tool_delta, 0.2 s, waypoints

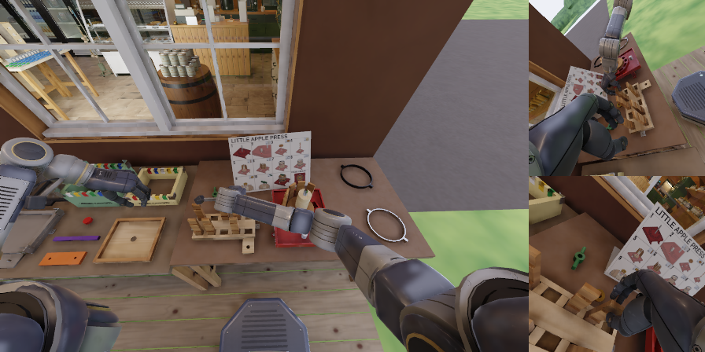R -129 663 405, 1 100 -1, -2 1 100, 21, tips 15 28 124, 24 65 125, 6 64 125, -10 40 66, -21 39 59. L -394 468 291, 0 100 0, -96 -1 -28, 21, tips 15 -28 124, 24 -65 125, 6 -65 125, -10 -41 66, -21 -39 59. Base. Camera 800, 0 76 65, 100 0 0

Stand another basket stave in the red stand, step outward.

R501501506500500500493t500502500i500496500m500495500r500500500l500500500 L500500500500500500501t500500500i500499500r500500499l500500500 B500500500
